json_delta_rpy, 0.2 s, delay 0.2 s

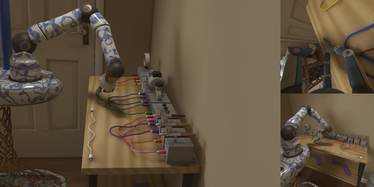R 444 61 58, -24 73 -64, 18 -62 -77, 23, tips 0 -32 146, 12 7 147, -12 7 146. Base. Camera 421 -1585 660, 13 93 -35, 99 -11 6

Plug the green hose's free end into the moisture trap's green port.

{"arm": {"grip": 0.17}}
